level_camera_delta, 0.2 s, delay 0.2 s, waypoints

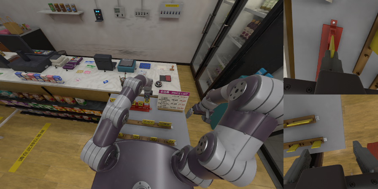R 362 592 286, 0 100 1, 99 0 -11, 94. L 49 736 542, 0 100 1, -13 1 -99, 4. Base. Camera 917, 0 78 63, 100 0 0

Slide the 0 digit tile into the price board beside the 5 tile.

R500500500499500500500 L496504499500499500496 B500500500
